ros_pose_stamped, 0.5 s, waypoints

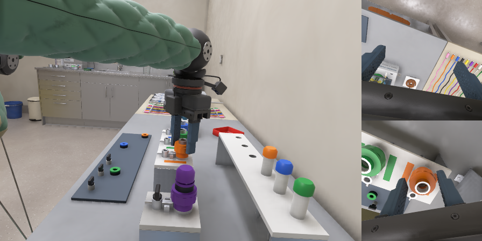R 782 -309 149, -1 0 -100, 50 -87 0, 48. L 557 416 368, 0 0 -100, 0 100 0, 110. Base. Camera 701 -782 335, 15 95 -26, 99 -13 7
right_pose: {position: {x: 0.7823, y: -0.3088, z: 0.1488}, orientation: {x: 0.966, y: 0.257, z: -0.004, w: 0.000}}
right_gripper: {position: 0.0476}
left_pose: {position: {x: 0.5568, y: 0.4158, z: 0.3681}, orientation: {x: 0.000, y: -1.000, z: 0.000, w: 0.001}}
left_gripper: {position: 0.1100}
base: {forward: 0.0000, left: 0.0000, turn_left: 0.000}

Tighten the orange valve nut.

right_pose: {position: {x: 0.7828, y: -0.3092, z: 0.1491}, orientation: {x: 0.675, y: 0.738, z: -0.001, w: -0.002}}
left_pose: {position: {x: 0.5565, y: 0.4159, z: 0.3680}, orientation: {x: 0.000, y: -1.000, z: 0.000, w: 0.001}}
